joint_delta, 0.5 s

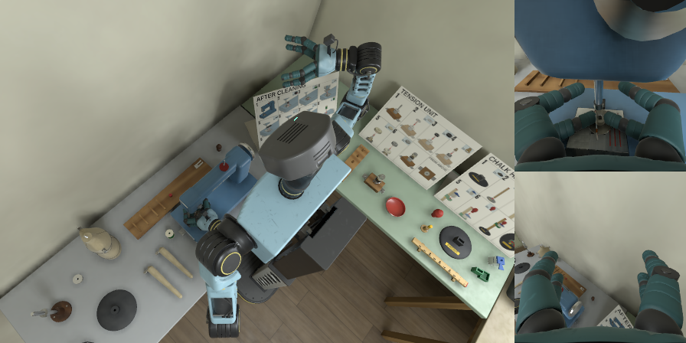R joints 12 61 66 142 -65 89 -79, 303 -266 619, 78 56 -28, 61 -79 10, 112, tips 19 -66 131, 19 66 131, -19 66 131, -19 -66 131. L joints -36 26 -40 111 88 49 14, 326 149 73, 95 6 -30, 6 -100 0, 42, tips 19 31 126, 19 -27 119, -19 -12 108, -19 12 107. Torso joints 810. Base. Camera -2 308 1290, 18 -35 -92, -73 -68 12

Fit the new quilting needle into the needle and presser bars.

L490505497506493506505501t500500500i500501499m500511492r500491494 B500500500
